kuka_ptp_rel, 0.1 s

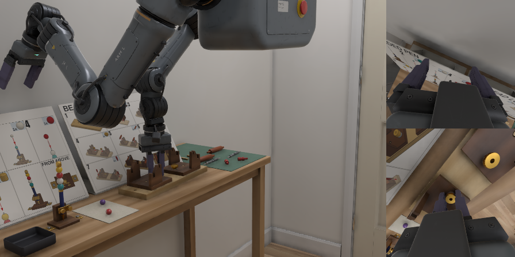R joints 81 2 -129 90 -51 -9 -149, 370 -12 45, 0 0 -100, -55 -84 0, 23. L joints 29 13 -11 104 6 -104 16, 614 291 344, 48 21 -85, 26 -96 -8, 94. Torso joints 626. Base. Camera -584 1007 464, 61 -77 -20, -79 -61 -2

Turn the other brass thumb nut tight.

R: PTP_REL {A1 -1.49, A2 1.13, A3 2.24, A4 -0.36, A5 -1.96, A6 -1.25, A7 9.00}
R: GRIP(0.0)
